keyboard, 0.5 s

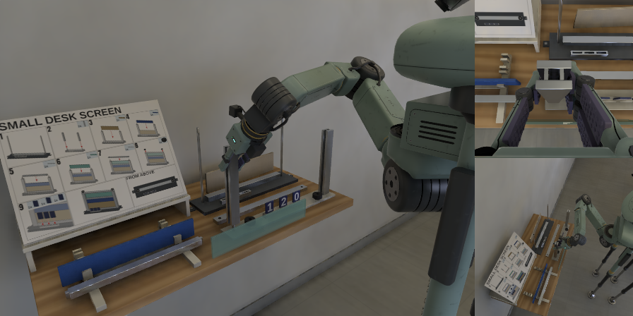R -27 305 799, -39 74 54, 81 0 59, 27. Base. Camera 1310, -1 34 94, 100 3 0

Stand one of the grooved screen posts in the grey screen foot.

> a15 r94 w28 x27
